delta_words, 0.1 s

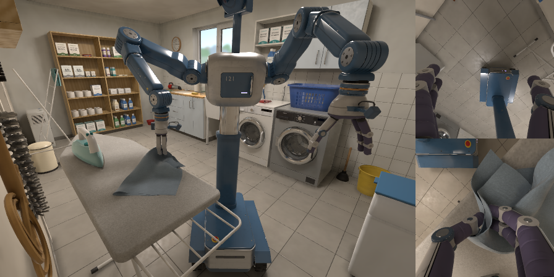R -199 349 788, -3 100 1, 5 2 -100, 0, tips 0 -7 144, 12 10 147, -12 10 146. L 365 207 491, 0 100 0, -100 0 1, 126, tips 0 75 145, 12 -74 147, -12 -74 147. Camera 1296, 0 34 94, 100 0 0

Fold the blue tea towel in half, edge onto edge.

R left 10 down 13 away 13 tipaway 1 ccw 5 tipleft 3t500508496i500494498m500494498 L right 0 tipaway 0
